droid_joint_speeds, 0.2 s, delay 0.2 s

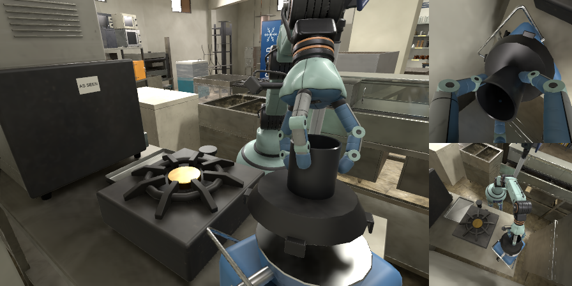R joints 4 32 35 0 72 -152, 696 -52 298, 50 -5 -86, -72 52 -45, 62, tips 0 -33 144, 36 23 146, -37 19 147. Torso joints 204. Camera 1017 -158 462, -92 -10 -39, -9 99 -3

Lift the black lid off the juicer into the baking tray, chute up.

[0.03, -0.08, 0.13, 0.02, -0.06, -0.03, 0.67, 0.000, 0.000, 0.005, 0.000, 0.000, 0.000, 0.006, 0.008, -0.003, 0.000]
